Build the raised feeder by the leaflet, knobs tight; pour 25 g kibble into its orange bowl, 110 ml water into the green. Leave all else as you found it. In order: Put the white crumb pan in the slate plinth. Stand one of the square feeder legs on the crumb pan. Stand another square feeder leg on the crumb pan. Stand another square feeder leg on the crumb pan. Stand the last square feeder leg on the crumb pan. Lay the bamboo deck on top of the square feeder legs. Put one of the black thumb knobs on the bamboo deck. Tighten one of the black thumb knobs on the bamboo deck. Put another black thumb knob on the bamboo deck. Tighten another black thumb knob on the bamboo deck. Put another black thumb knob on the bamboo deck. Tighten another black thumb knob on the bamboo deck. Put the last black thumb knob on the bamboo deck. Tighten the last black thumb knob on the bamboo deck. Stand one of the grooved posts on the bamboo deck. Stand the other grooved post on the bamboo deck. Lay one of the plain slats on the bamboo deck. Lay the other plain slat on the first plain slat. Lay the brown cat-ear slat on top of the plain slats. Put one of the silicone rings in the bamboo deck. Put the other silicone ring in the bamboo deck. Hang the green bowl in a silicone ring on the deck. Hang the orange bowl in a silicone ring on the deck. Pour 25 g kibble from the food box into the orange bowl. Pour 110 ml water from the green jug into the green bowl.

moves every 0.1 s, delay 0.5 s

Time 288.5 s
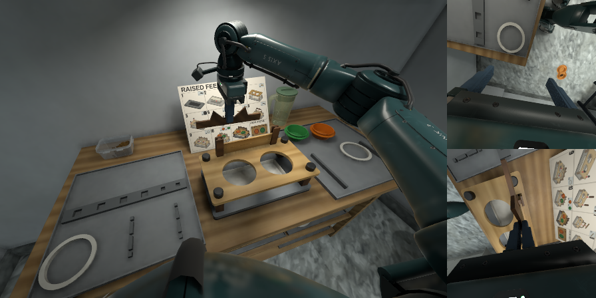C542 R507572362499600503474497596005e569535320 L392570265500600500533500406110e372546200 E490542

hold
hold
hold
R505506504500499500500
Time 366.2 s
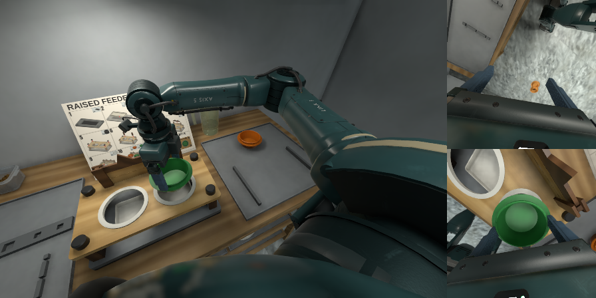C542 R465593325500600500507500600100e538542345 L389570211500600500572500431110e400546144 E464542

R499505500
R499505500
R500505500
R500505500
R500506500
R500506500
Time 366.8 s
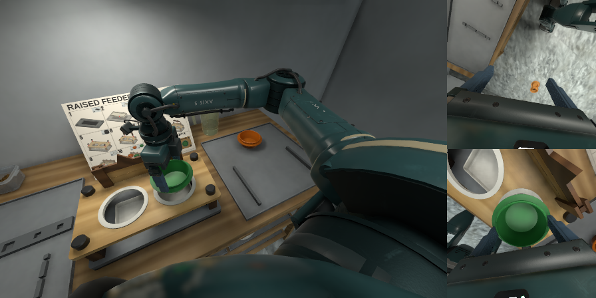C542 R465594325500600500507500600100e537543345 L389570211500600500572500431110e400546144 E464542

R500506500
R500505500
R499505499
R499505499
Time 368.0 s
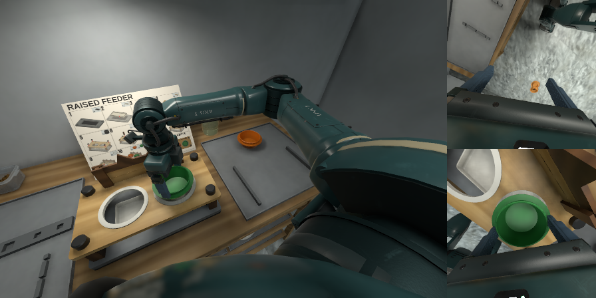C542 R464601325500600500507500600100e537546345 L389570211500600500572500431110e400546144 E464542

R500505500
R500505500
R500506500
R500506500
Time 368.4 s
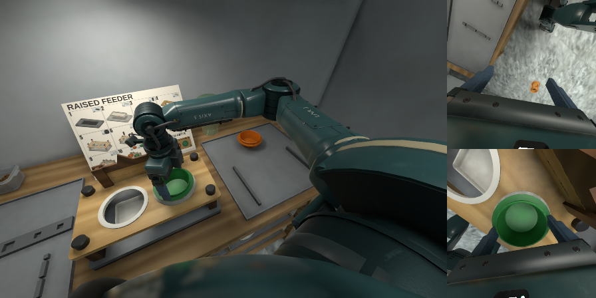C542 R464603325501600500507500600100e536547344 L389570211500600500572500431110e400546144 E464542

R500504500
R500500500
hold
hold
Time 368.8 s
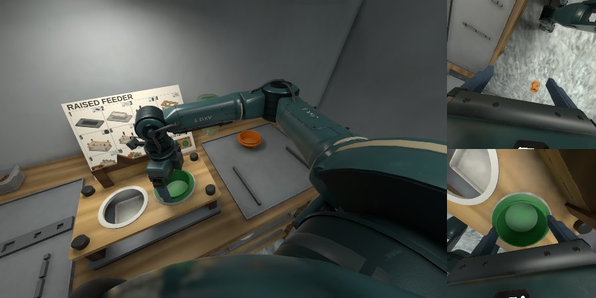C542 R464606325501600500507500600100e536548344 L389570211500600500572500431110e400546144 E464542

hold
hold
hold
E504500
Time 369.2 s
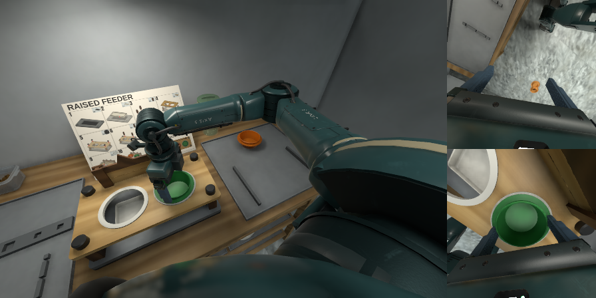C542 R464606325501600500507500600100e536548344 L389570211500600500572500431110e400546144 E464542

E524500
E553500
E579500
E588500
E574500
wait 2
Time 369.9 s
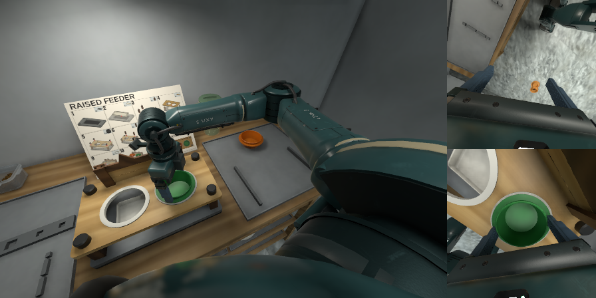C542 R469606327501600500512500599100e542548343 L388570217500600500569500427110e396546149 E466542

hold
hold
hold
hold
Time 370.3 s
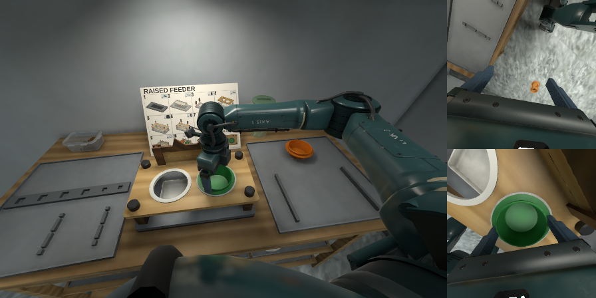C542 R503606332501600500544500590100e577548323 L390570255500600500541500409110e375546189 E486542

hold
R500500500500500500510
hold
hold
hold
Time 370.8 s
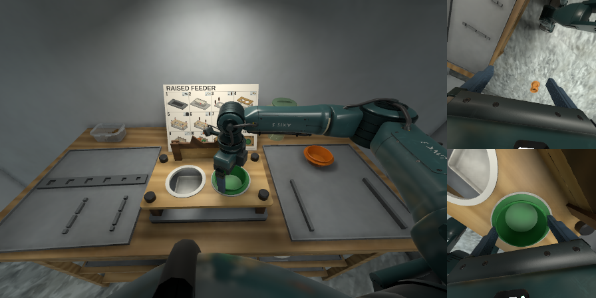C542 R508606332501600500548500588100e581548320 L392570260500600500537500407110e373546194 E488542

R500494500
R500480500
R505469502500501500500
R516468507500503500500
R530476514500504500500
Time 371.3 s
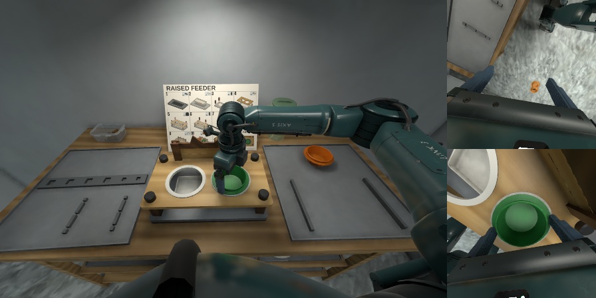C542 R508606332501600500548500588110e581548320 L392570260500600500537500407110e373546194 E488542

R541492519500506500500
R548504522500507500500
R550509523500508500500
R550509523500508500500
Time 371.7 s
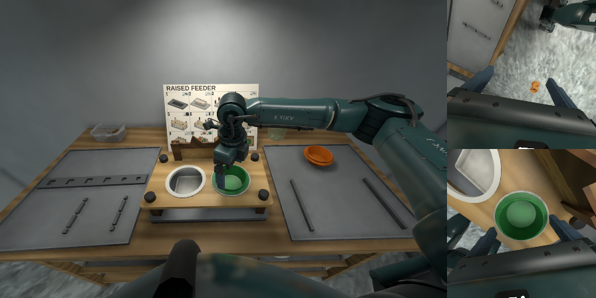C542 R509597333501600500549500587110e584544319 L392570260500600500537500407110e373546194 E488542

R549508522500508500500
R550508523500508500500
R550508523500507500500
R550509523500507500500
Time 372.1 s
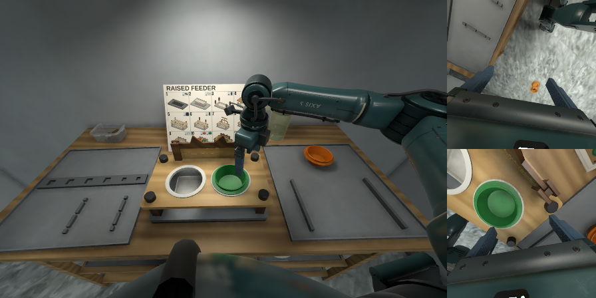C542 R527594341501600500557500582110e598544312 L392570260500600500537500407110e373546194 E488542

R549508522501508500500e515498486
R549508523501508499500
R551508523500508499500
R550509523500508500500
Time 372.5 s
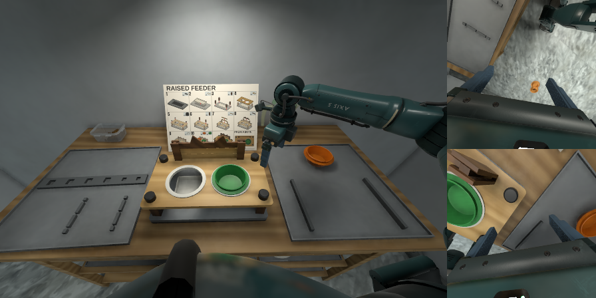C542 R549598351500600499566501575110e609545304 L392570260500600500537500407110e373546194 E488542

R549508523501508500500
R550508523501507500500
R550508523500507500500
R545507521500507499500
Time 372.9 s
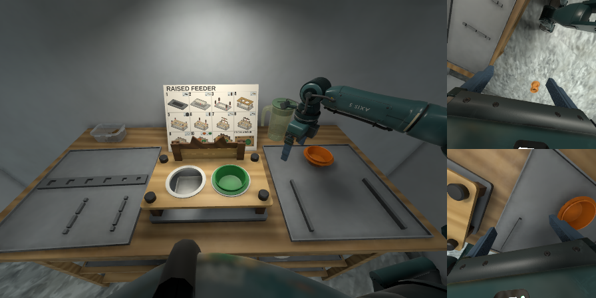C542 R570602361500600500574500567110e614546300 L392570260500600500537500407110e373546194 E488542

R537506517501506499500
R524504511501504499500
R511502505
R502500502
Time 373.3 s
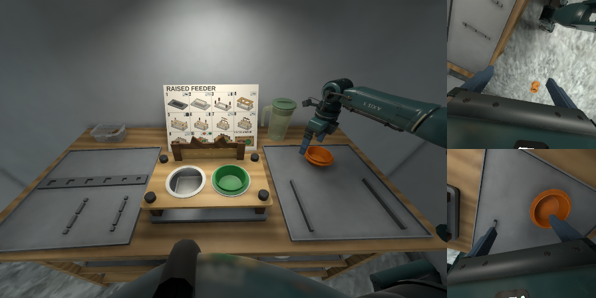C542 R591606371499600500581501558110e614547300 L392570260500600500537500407110e373546194 E488542

hold
hold
R499511501
R499523502
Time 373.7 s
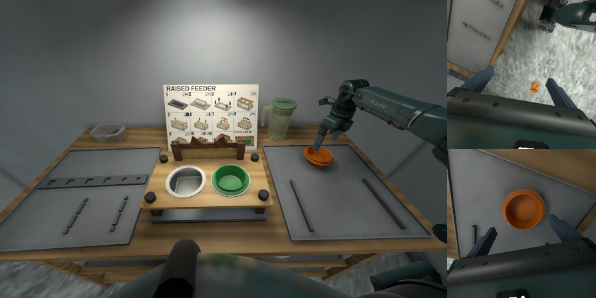C542 R605608377500600500586500552110e611548302 L392570260500600500537500407110e373546194 E488542

R498529502
R498527501
R499524500
R500520500
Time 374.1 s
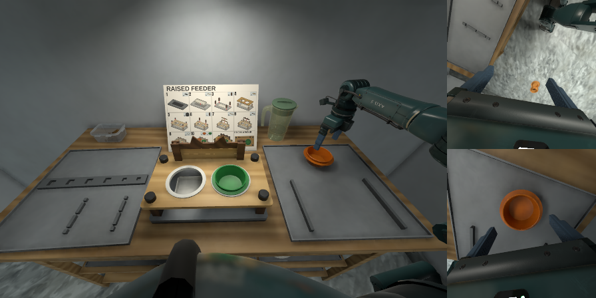C542 R605608377500600500586500552110e611548302 L392570260500600500537500407110e373546194 E488542

R500512501
R500504500
hold
R501500500500500500460
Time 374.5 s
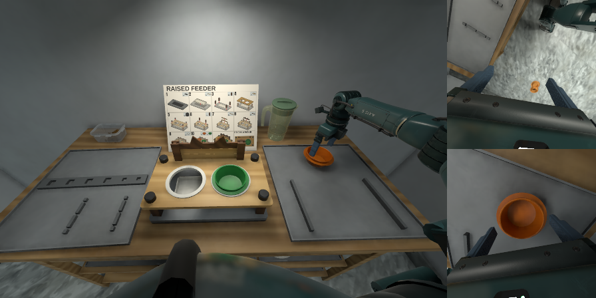C542 R605620378500600500586500552110e608553304 L392570260500600500537500407110e373546194 E488542

R500500500500500500460
R500500500500500500460
R500500500500500500490
R500500500500500500490
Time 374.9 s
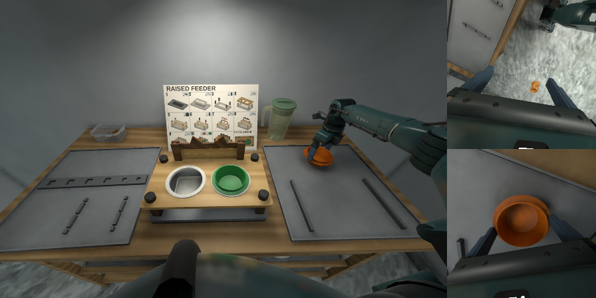C542 R605624378500600500586500552110e608554304 L392570260500600500537500407110e373546194 E488542

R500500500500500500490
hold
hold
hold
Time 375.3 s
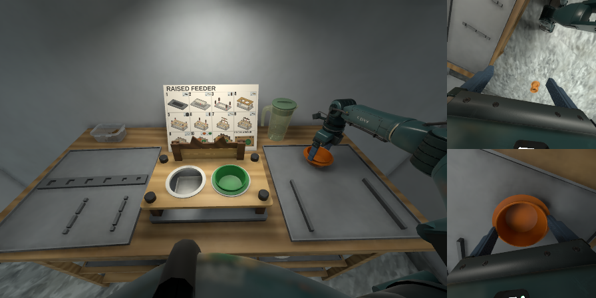C542 R605624378500600500586500552100e608554304 L392570260500600500537500407110e373546194 E488542

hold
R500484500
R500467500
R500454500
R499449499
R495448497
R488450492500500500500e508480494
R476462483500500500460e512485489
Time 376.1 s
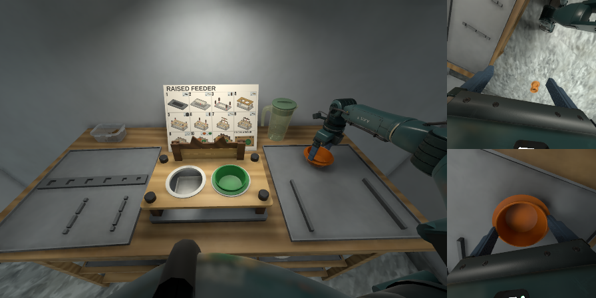C542 R605620378500600500586500552100e609551303 L392570260500600500537500407110e373546194 E488542

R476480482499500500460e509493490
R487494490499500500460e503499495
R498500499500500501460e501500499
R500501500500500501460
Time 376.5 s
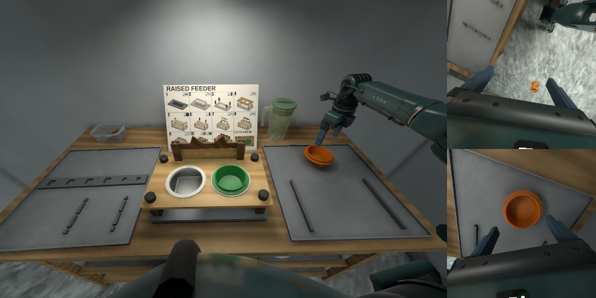C542 R603598377500600500586500552090e612543301 L392570260500600500537500407110e373545194 E488542

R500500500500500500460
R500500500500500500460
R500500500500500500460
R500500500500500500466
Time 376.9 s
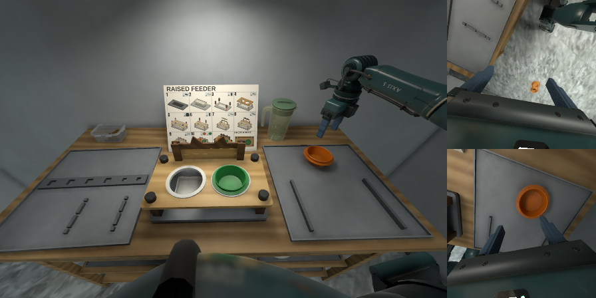C542 R596590371500600500586499552065e615541298 L392570260500600500537500407110e373546194 E488542

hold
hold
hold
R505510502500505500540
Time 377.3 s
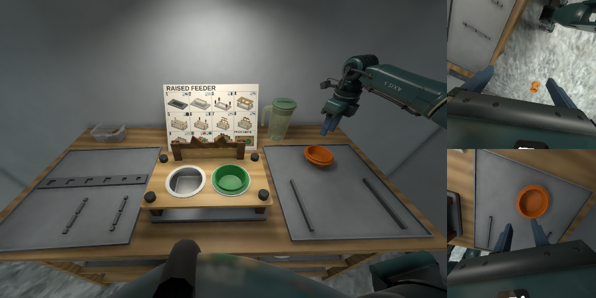C542 R596590371500600501586500552029e615541298 L392570260500600500537500407110e373546194 E488542

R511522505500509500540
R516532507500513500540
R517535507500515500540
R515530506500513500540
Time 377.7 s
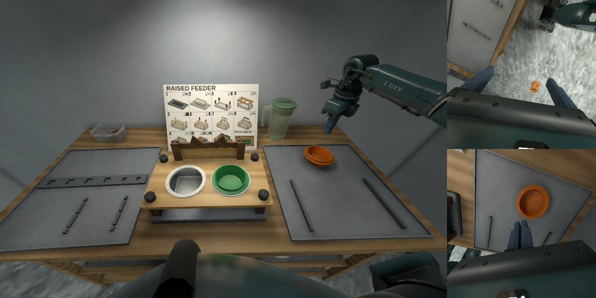C542 R596590371500600501586500552000e615541298 L392570260500600500537500407110e373546194 E488542

R511521505500509500540
R505511503500505500540
R502504501500501500540
R500500500500500499540
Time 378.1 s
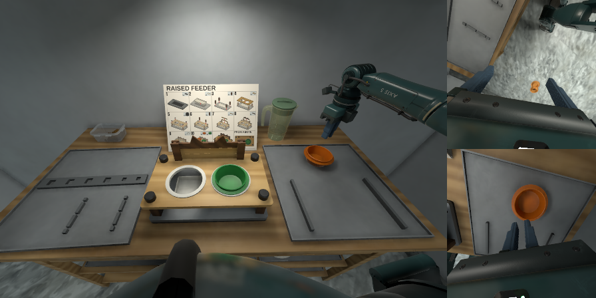C542 R601600374500600500592500539023e614545299 L392570260500600500537500407110e373546194 E488542

R500499500500500499540
R500499500500500500538
R500500500
hold
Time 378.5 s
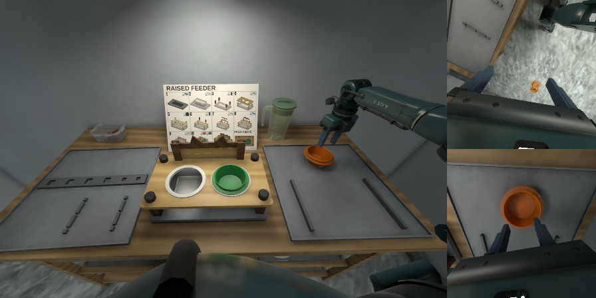C542 R605608375500600500596501527059e612547301 L392570260500600500537500407110e373546194 E488542

hold
R500512503
R500523506501499500500
R500529506
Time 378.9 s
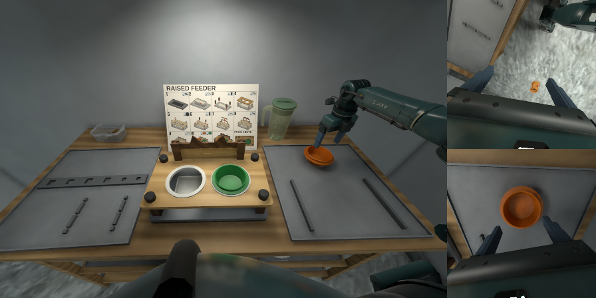C542 R605608375500600500596500528095e612547301 L392570260500600500537500407110e373546194 E488542

R500527504
R500524502
R500520501
R500512500
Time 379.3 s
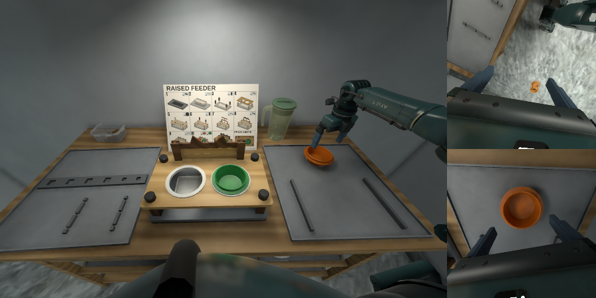C542 R605611376500600500596500528110e611549302 L392570260500600500537500407110e373546194 E488542

R500504500
hold
R500500500500500500460
R500500500500500500460
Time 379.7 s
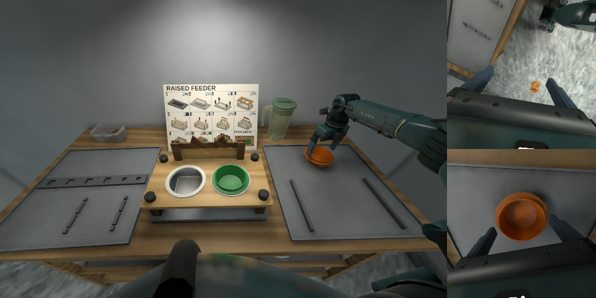C542 R605622378500600500596500528110e608553304 L392570260500600500537500407110e373546194 E488542

R500500500500500500460
R500500500500500500460
R500500500500500500490
R500500500500500500490
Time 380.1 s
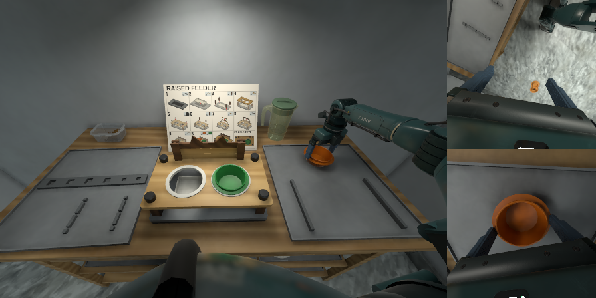C542 R605624378500600500596500528110e608554304 L392570260500600500537500407110e373546194 E488542

R500500500500500500490
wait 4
R500484500
R500468500
R500454500
R499448500
R494447497
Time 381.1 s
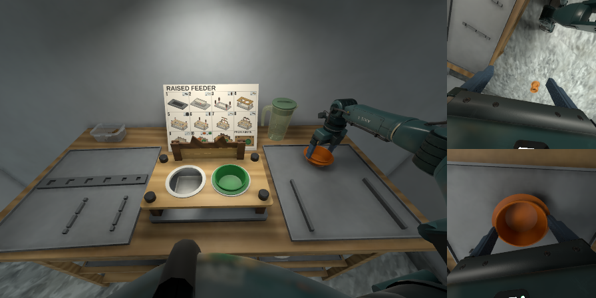C542 R605624378500600500596500528101e608554304 L392570260500600500537500407110e373546194 E488542

R488451492
R477462483
R465474475
R458488470e511495487
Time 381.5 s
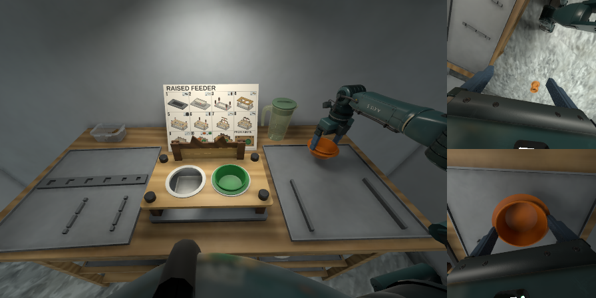C542 R605606378500600501596500528101e611547302 L392570260500600500537500407110e373546194 E488542

R455496468e508496490
R454500467499501501500
R453501467
R453500469
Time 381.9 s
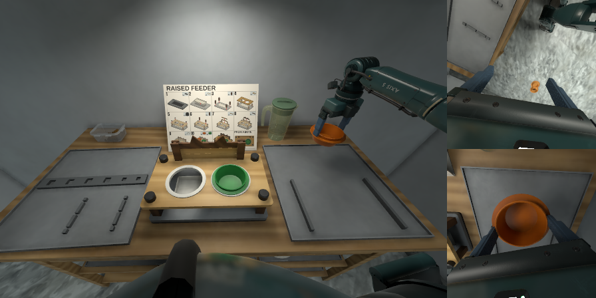C542 R596590371500600501596499528101e615542298 L392570260500600500537500407110e373546194 E488542

R452500471
R450500472
R450500474
R449500476e481497519
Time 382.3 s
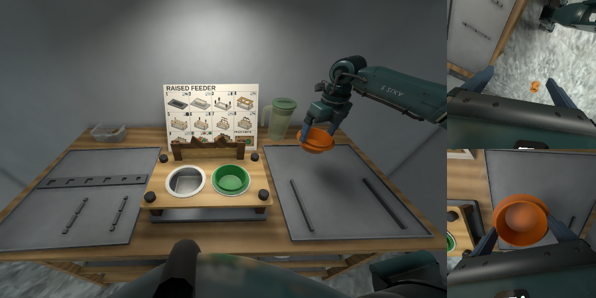C542 R577588357500600501596499528101e618541295 L392570260500600500537500407110e373546194 E488542

R448500478e477496522
R448500480
R447499482
R447499485
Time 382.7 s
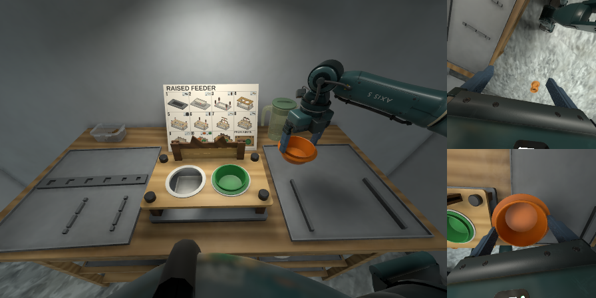C542 R556588346500600501596499528101e615541299 L392570260500600500537500407110e373546194 E488542

R447499487
R446500489
R446499492e454495520
R444499494
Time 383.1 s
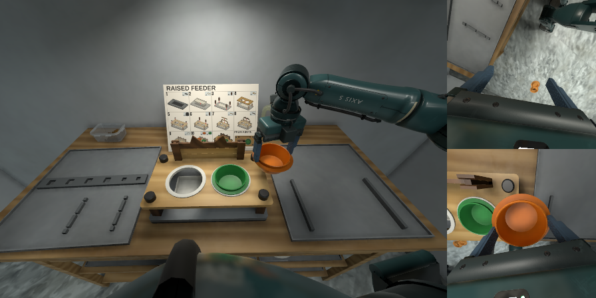C542 R534588337500600500596500528101e603540309 L392570260500600500537500407110e373546194 E488542

R445499497
R445500499
R446500501
R446500501
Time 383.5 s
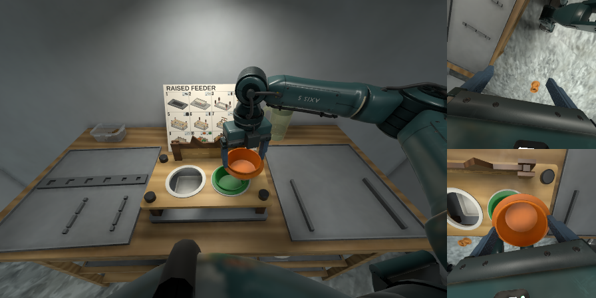C542 R511588332500600500596500528101e584539319 L392570260500600500537500407110e373546194 E488542

R450501501
R466509501
R485516501
R496513502
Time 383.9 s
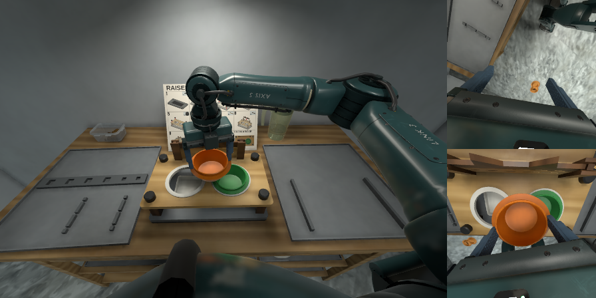C542 R487587331500600499596500528100e562538323 L392569260500600500537500407110e373545194 E488542

R500505501
hold
hold
hold
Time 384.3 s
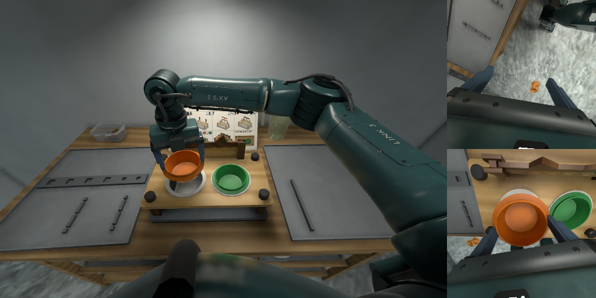C542 R472591331500600500596500528100e547540323 L392569260500600500537500407110e373545195 E488542

hold
R500501500
R500503500
R500505500
R500506500
R500506500
R500505499501500500500
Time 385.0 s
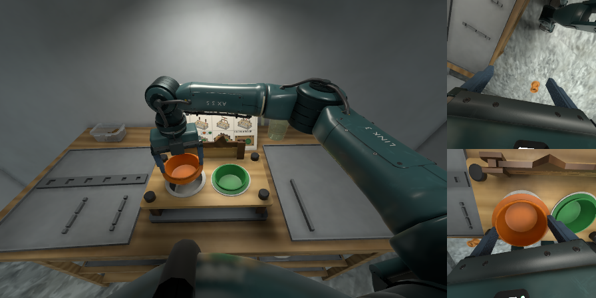C542 R472592332500600500596500528100e547541323 L392569260500600500537500407110e373545194 E488542

R500505499
R500505500
R500505500
R500505500
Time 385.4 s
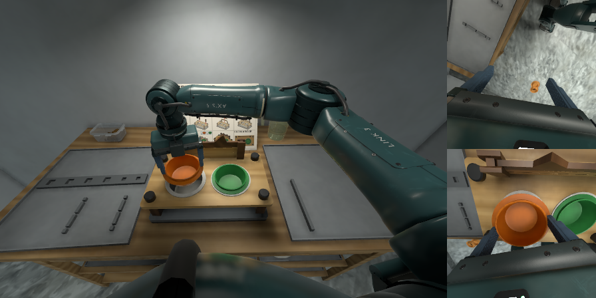C542 R472594332500600500596500528100e547542323 L392569260500600500537500407110e373545194 E488542

R500506500
R500506500500500499500
R500506500
R500505499
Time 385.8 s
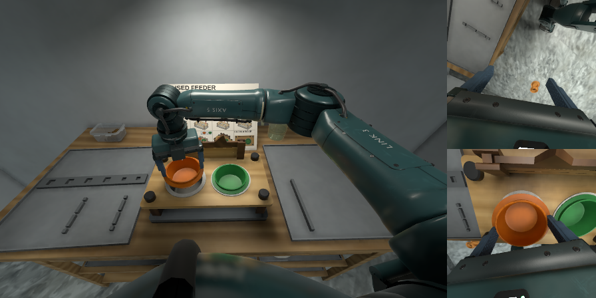C542 R472597332500600500596500528100e547543323 L392569260500600500537500407110e373545194 E488542

R501505499
R501505500
R500506500
R499506500
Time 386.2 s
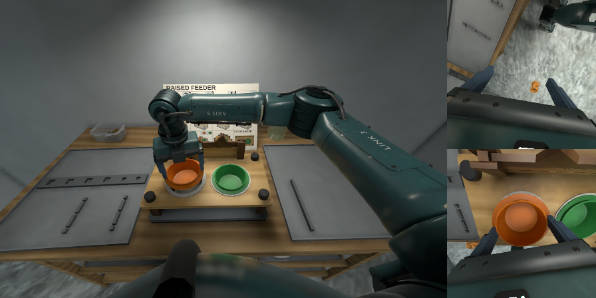C542 R472599331501600500596499528100e546544323 L392569260500600500537500407110e373545194 E488542

R500505500
R500505500
R500505500
R500505500
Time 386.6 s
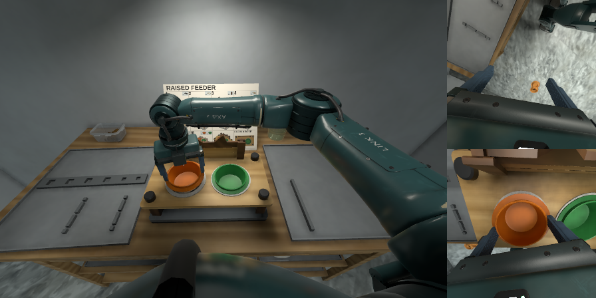C542 R472602331501600500596499528100e547545323 L392569260500600500537500407110e373545194 E488542

R500506500
R500506500
R500504500
R500500500
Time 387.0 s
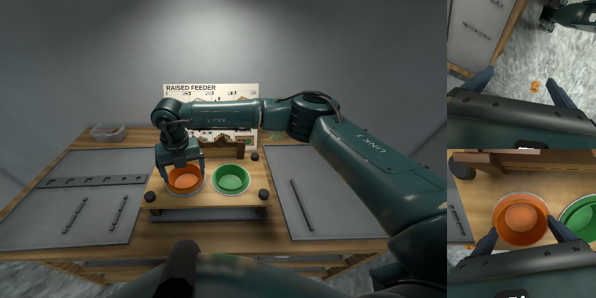C542 R472604331501600500596499528100e547546323 L392569260500600500537500407110e373545194 E488542

hold
hold
hold
hold
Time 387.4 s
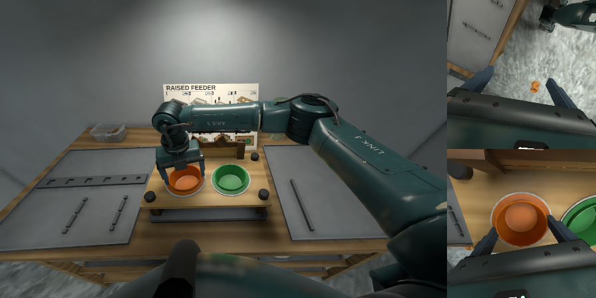C542 R472606332501600501596499528100e546547323 L392569260500600500537500407110e373545195 E488542

hold
R500500500500500500510 L500501502
R500498500 L500502503
R500486500
R500472500
R501459500501500500500 L500500500
R502453503
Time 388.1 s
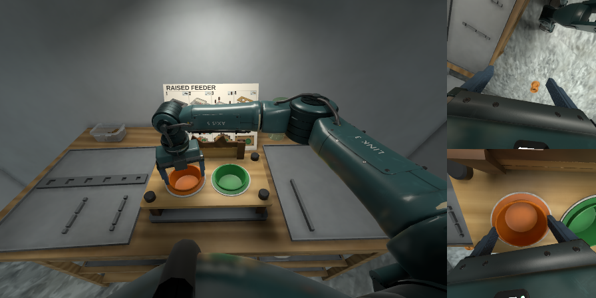C542 R472606331501600501596499528100e546547323 L392569260500600500537500407110e373545195 E488542

R507454512503501501500
R514460522506503502460
R521473532508504503460
R526485539510505503460
